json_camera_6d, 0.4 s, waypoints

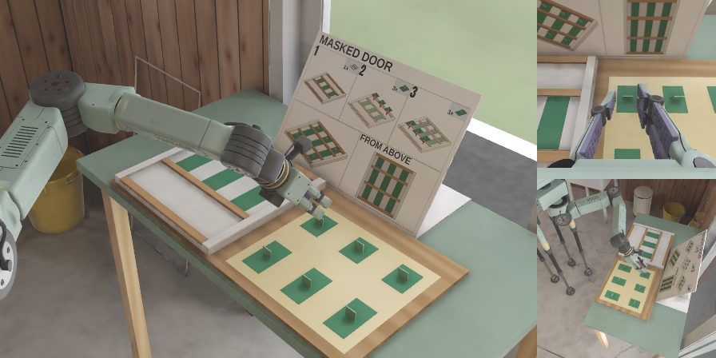R 83 43 1282, 49 36 80, 68 42 -60, 34. Camera 854, -1 -82 -58
{"arm": {"position": [0.083, 0.043, 1.282], "rotation": [0.554, -0.832, 0.037, 0.676, 0.423, -0.604], "gripper": 0.034}}

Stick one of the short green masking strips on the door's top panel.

{"arm": {"position": [0.085, 0.046, 1.286], "rotation": [0.553, -0.833, 0.035, 0.675, 0.423, -0.604], "gripper": 0.034}}
